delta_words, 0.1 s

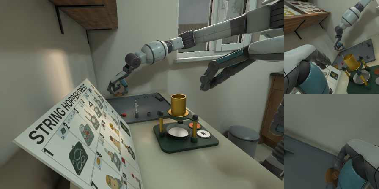R -182 256 848, -1 100 1, -100 -1 8, 25, tips 24 27 134, 25 89 135, 9 56 78. L 198 110 251, -27 89 35, 54 45 -71, 119, tips 21 14 152, 30 -130 154, 6 -130 154. Base. Camera 344, -2 30 95, 100 7 0

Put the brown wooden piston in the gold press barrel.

R right 35 up 17 near 43 ccw 4 close 16t501511497i502489496m500500500 L right 0 tipaway 0t500500500i500500500m500500500 B500500500
